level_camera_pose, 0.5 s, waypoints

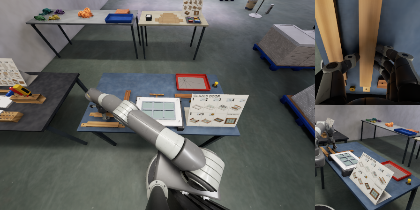R -441 853 453, 0 100 0, 2 0 100, 40, tips 0 -34 176, 30 30 178, 0 30 178, -30 30 178. Base. Head 11 57. Camera 1680, 0 84 54, 100 0 0
R390713363500600500502500600040t500500500i500500500m500500500r500500500 B500500500 E500500

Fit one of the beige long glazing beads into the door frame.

R390711363500600500502500600024t500535486i500482495m500482495r500482495
